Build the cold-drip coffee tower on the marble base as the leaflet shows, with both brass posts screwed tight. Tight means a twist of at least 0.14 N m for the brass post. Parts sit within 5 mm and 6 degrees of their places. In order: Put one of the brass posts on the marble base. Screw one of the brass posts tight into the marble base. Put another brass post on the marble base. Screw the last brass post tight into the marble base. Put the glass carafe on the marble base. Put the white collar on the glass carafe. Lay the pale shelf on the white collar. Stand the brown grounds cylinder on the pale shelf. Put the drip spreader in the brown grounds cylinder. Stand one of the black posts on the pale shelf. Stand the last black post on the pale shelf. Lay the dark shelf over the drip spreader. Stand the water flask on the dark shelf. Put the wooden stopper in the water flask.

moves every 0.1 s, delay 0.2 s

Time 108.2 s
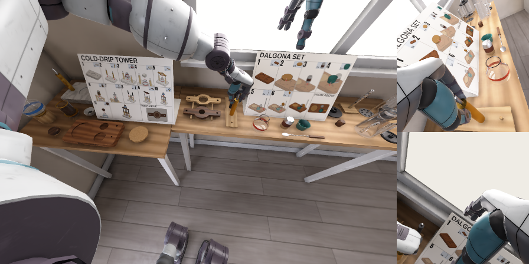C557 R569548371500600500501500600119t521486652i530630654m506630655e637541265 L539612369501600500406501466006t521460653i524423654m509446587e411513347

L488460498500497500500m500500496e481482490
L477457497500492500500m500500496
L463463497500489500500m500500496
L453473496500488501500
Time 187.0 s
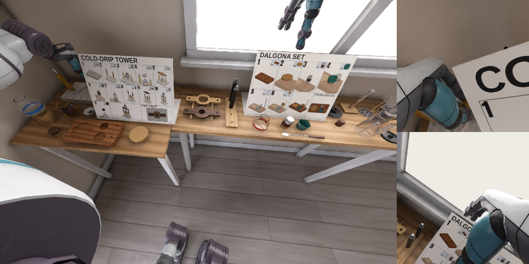C557 R569548371500600500501500600116t522490653i530625655m506626654e637541265 L345611407500600500530500404007t527461654i525423655m509444578e326554269

Rt500511500i500490500m500489500 Lt500500499i500499500
Rt500511500i500490500m500489500 Lt500503500i500497500
Rt500511500i500489500m500489500 Lt498508500i499492500m500501505
Rt500511500i500489500m500489500 Lt496510500i498491500m500501507
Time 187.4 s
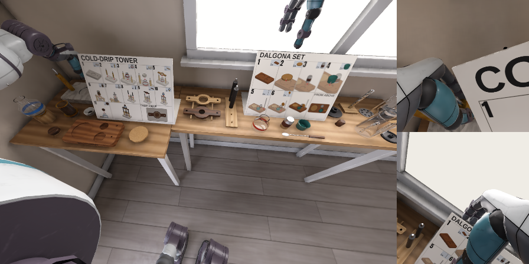C557 R569548371500600500501500600086t522505653i530611655m506611654e637541265 L345611407500600500529500404011t527463653i525421655m509444578e326554269

Rt500504500i500499500m500499500 Lt495506500i498495500m500500507
Rt500513499i500493499m500496499 Lm500500508
Rt500499500i500498500m500498500 Lm500500507
Rt499500500i500499500m500499500 Li499500500m500501506
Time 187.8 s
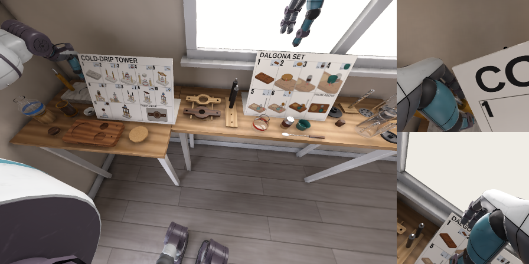C557 R569548371500600500501500600070t522514653i530603655m506604654e637541265 L345611407500600500529500404022t523471654i523413655m509445585e326554269

Rt500497500i500501500m500498500 Lm500500502
R500502499m500499500 L500498500m500500502
R501510495500502500500i500499500 L500491500
R502519491500504500500 L500480500
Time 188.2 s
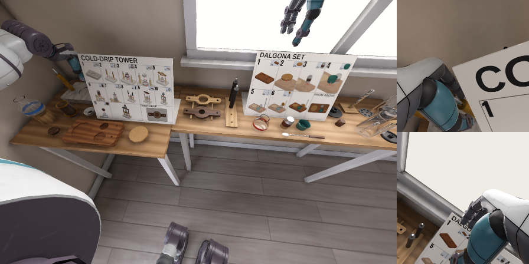C557 R569548371500600500501500600065t521516653i530601654m506601654e637541265 L345611406500600500529500404022t522471654i522413655m509445592e326554269

R503529486500507500500 L501468500t499500500
R503536482500508500500 L502459498500501500500
R503544479500509500500e511519480 L504456491500506500500
R503547477500510500500e510519479 L507457481500511500500e498509489
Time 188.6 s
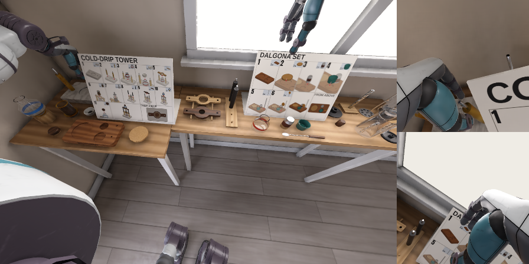C557 R570557367500600500508500600064t521516653i530600655m506601654e640547260 L345602407500600500529500404022t522471654i522413655m509445593e326554269

R503548476500511500500e509521479 L512465466499515500500
R503549477499511500500e507523481 L516473455499516500500
R503551480499511500500e505522484 L519483448499516500500
R502551483499510500500e502522487 L521488447499516500500
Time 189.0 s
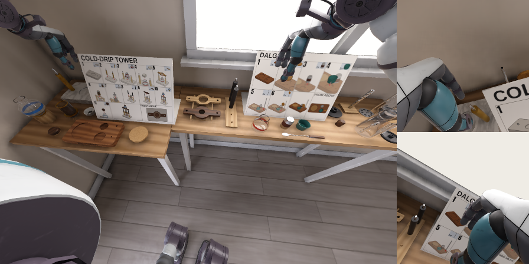C557 R571579357500600500524500597064t521516653i530600655m506601654e644556252 L350585394500600501511501401022t521471654i522413655m509445593e326562262

R502550487500510499500e501522489 L524491447499516500500
R501549489500510499500e499522491 L527491449499516500500
R501544492500507500500e498521492 L531492451498517500500
R500537495499504500500e498517494 L535492453498518499500
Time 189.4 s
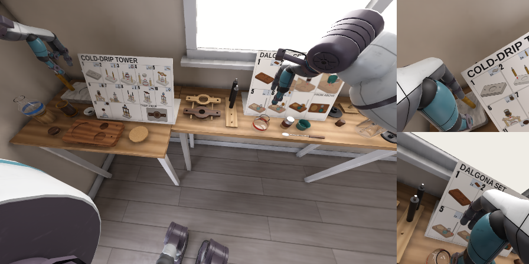C557 R572599351500600500538500592064t521516653i530600655m506600654e644565247 L360580373499600502489502401022t521471654i522413655m509445593e326575249

R501530498e498513496 L539492456498518499500
R500524499e499509497 L542491460498517499500
R500516500 L545492464498517499500
R500510500 L548492467498517499500
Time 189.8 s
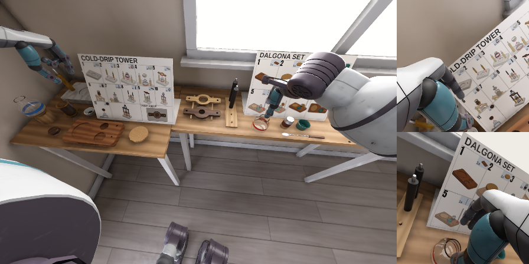C557 R572611349500600499541501591064t521516653i530600655m506600654e644571244 L373576357499600502468501405022t521471654i522413655m509445593e328581243

L548492470498516499500e499495504
L546493473498515499500
L540494477499513499500
L533495481499511499500
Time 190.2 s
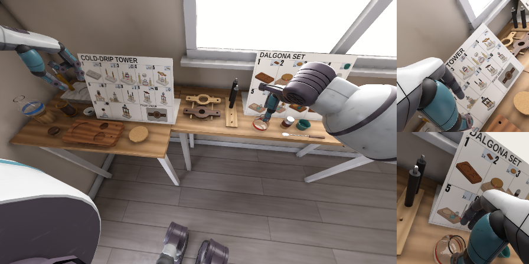C557 R572615349500600499541501591064t521516653i530600655m506600654e643572244 L392573344499600501448500415022t521471654i522413655m509445593e328580243

L526497486499508499500
L519498490499506499500
L510499494
hold
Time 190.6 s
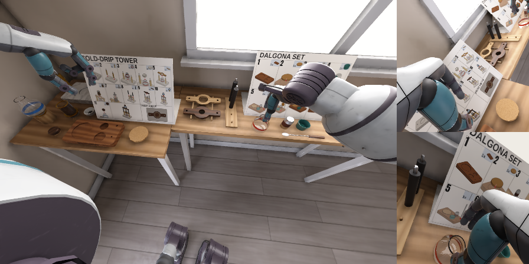C557 R572615349500600499541501591064t521516653i530600655m506600654e643572244 L405571337500600501436500423022t521471654i522413655m509445593e328579246

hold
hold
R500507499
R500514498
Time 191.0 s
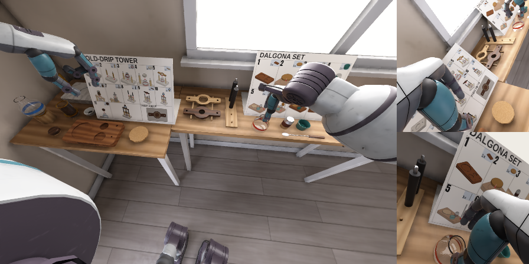C557 R572615349500600500541500591064t521516653i530600655m506600654e644572244 L406571336500600500435500424022t521471654i522413655m509445593e328579246

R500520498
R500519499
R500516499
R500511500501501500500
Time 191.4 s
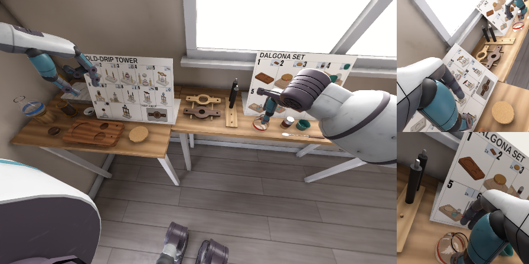C557 R572622348500600499541501591064t521516653i530600655m506600654e643575242 L406570336500600500435500424022t521471654i522413655m509445593e328579246

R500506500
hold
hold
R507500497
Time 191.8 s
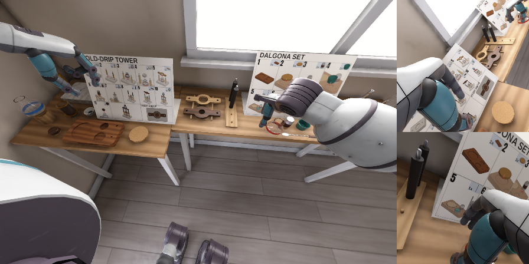C557 R572625348500600500542500591064t521516653i530600655m506600654e643577242 L406570336500600500435500424022t521471654i522413655m509445593e328579246

R514500494
R521500492e511491482
R525500491
R524500491
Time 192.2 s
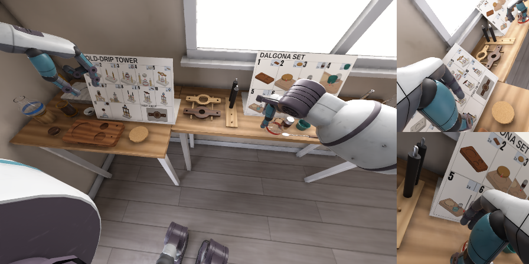C557 R576625347500600500542500591064t521516653i530600655m506600654e645575237 L406571336501600500435500424022t521471654i522413655m509445593e328579246

R521500491
R516500494
R511500496
R506500498
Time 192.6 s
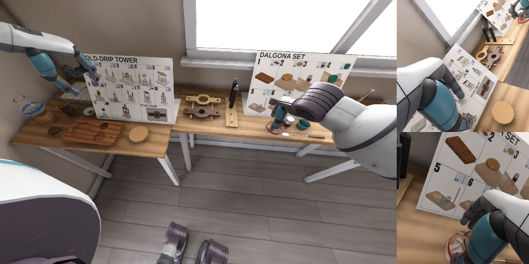C557 R586624343500600500542500591064t521516653i530600655m506600654e649572229 L406570336501600500435500424022t521471654i522413655m509445593e328579246

hold
hold
hold
Rt500503500i500497500m500497500
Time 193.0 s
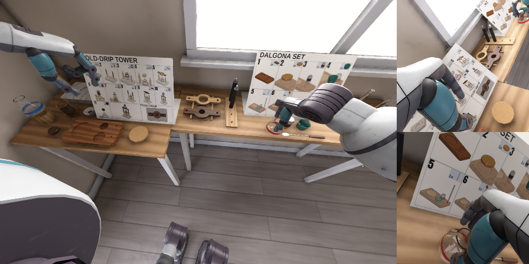C557 R587624342500600500542500591063t521516653i530600655m506600654e649572228 L406570336500600500435500424022t521471654i522413655m509445593e328579246

Rt500505500i500495500m500495500
Ri500495500
Rt500504500i500495500m500495500
Rt500504500i500495500m500495500
Ri500495500
Rt500503500i500495500m500496500
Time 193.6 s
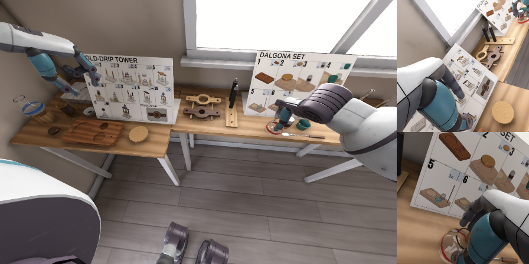C557 R587624342500600500542500591053t522521653i530594655m506594654e649572228 L406570336500600500435500424022t521471654i522413655m509445593e328579246

Rt500504500i500495500m500496500
Ri500495500m500496500
Rt500504500i500495500m500496500
Rt500499500i500495500m500496500
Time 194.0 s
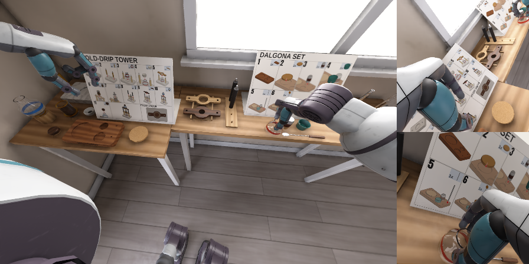C557 R587624342500600500542500591042t522525653i530587655m506588654e649572228 L406570336500600500435500424022t521471654i522413655m509445593e328579246

Rt499500500i500499500m499500500
Rt500508499i500496499m500499500
Rt501516497i500492498m500498499
Rt502521496i500489497m500495498
Rt502518496i500489497
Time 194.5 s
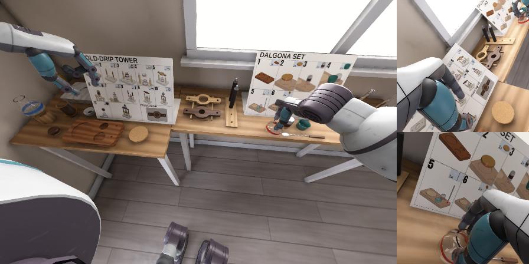C557 R587624342500600500542500591040t521526653i530585655m506587654e649572228 L406570336500600500435500424022t521471654i522413655m509445593e328579246

R500496500t501519496i500487497m500493498
R500488500
R499477499e502488503
R498468498
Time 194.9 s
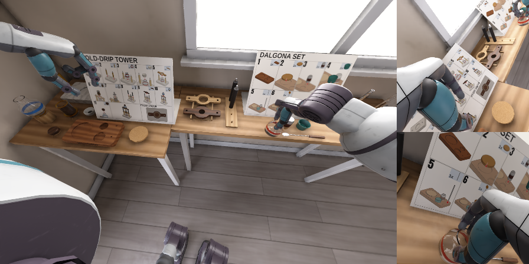C557 R587622342500600500542500591037t522528653i530584655m505587654e649571228 L406570336500600500435500424022t521471654i522413655m509445593e328579246

R496460494
R491455488 L500500500
R487454481e504481502
R482456475e504481502
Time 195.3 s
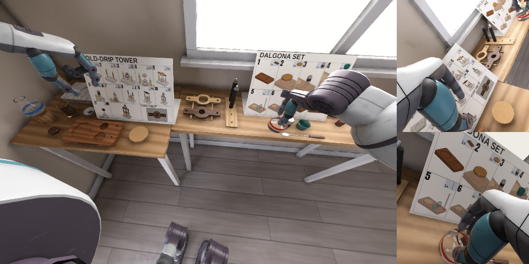C557 R586610341500600501542500591037t522528653i530584655m505586654e651566229 L406570336500600500435500424022t521471654i522413655m509445593e328579246

R479461471e503483502
R478465470499499500500
R480471473
R483476478
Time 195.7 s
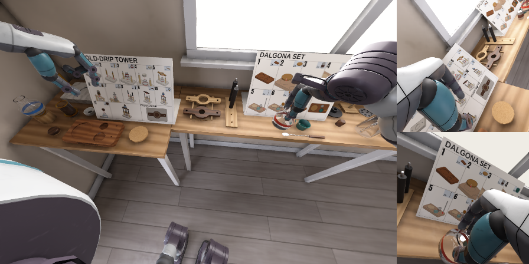C557 R578591329500600501542499591037t521528653i530584655m505586654e652559229 L406570336500600500435500424022t521471654i522413655m509445593e328579247

R487481483
R490485487
R493490491
hold
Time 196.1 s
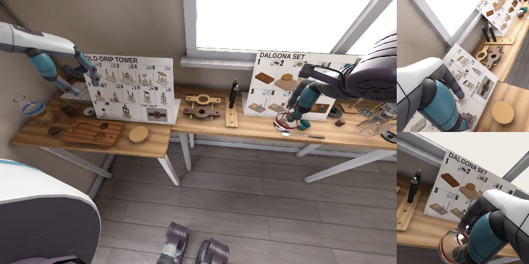C557 R572584322500600501542499591037t521528653i530584655m505586654e652556231 L406570336500600500435500424022t521471654i522413655m509445593e328579247

hold
hold
Rt503519496i499488497 B500501503
B501504511
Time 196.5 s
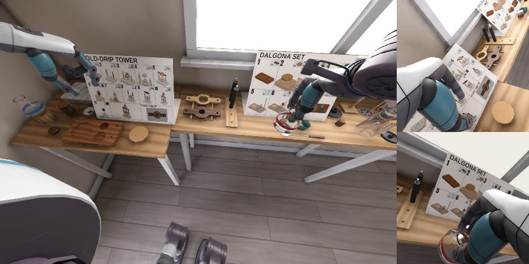C557 R571582320500600500542500591037t521528653i530584655m505586654e652555231 L406570336500600500435500424022t521471654i522413655m509445593e328579247

B501508522
B502512535
B502516547
R498499500 B503520557
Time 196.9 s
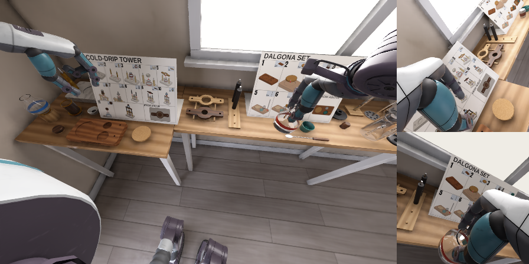C557 R571582320499600500542500591037t523528653i530584655m505586654e650555234 L406570336500600500435500424022t521471654i522413655m509445593e326579245

B503523565
B503526572
B502527578
B502529582
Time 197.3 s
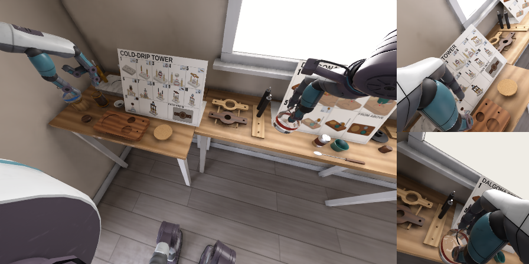C557 R571582320499600500542500591037t523528653i530584655m505586654e650555236 L406570336500600500435500424022t521471654i522413655m509445593e325579243

B503529583
B503529582
Rt500519496 B503527579
B503526575
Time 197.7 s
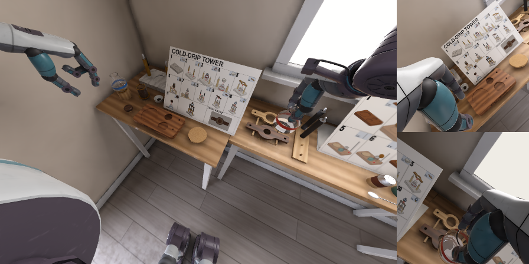C557 R571582320500600500542500591037t523528653i530584655m505586654e650555237 L406570336501600500435501424022t521471654i522413655m509445593e325579243

B503524569
B502521561
B502518551
B502514540
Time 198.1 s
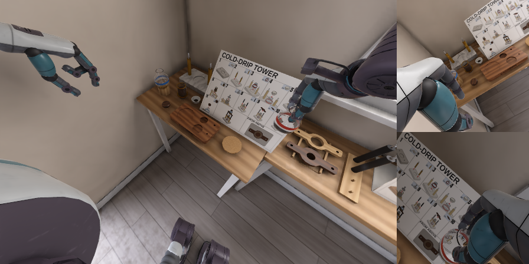C557 R571582320500600500542500591037t522528653i530584655m505586654e652555231 L406570336501600500435501424022t521471654i522413655m509445593e328579246

B501510529
B501505516
hold
hold
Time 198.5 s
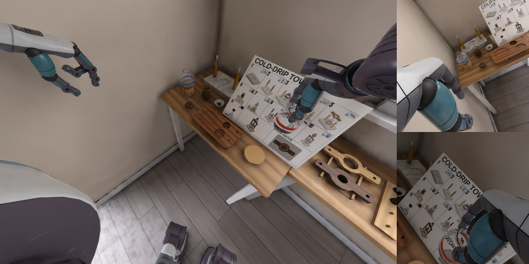C557 R571582320500600500542500591037t522528653i530584655m505586654e652555231 L406570336501600500435501424022t521471654i522413655m509445593e328579246

hold
hold
hold
R491501507
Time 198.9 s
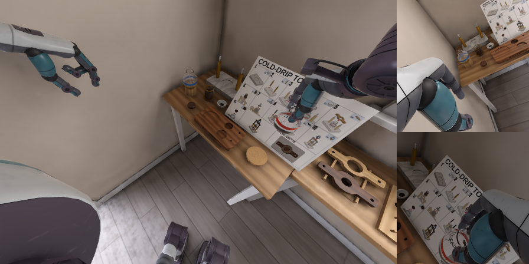C557 R571582320500600500542500591037t522528653i530584655m505586654e652555231 L406570336500600500435500424022t521471654i522413655m509445593e327579247

R484503515
R475505524500501500500
R468506530
R462507534500501500500e472508554
